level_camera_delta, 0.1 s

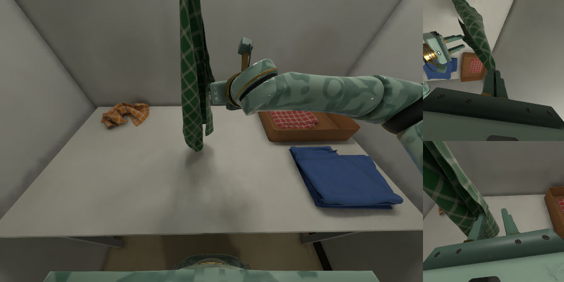R 29 223 399, -25 48 84, 96 0 28, 35. L -47 -47 426, 25 84 48, -17 -45 87, 2. Base. Head 0 49. Camera 553, 0 75 66, 100 0 0

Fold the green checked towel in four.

R500500500 L500500500500500500503 B500500500
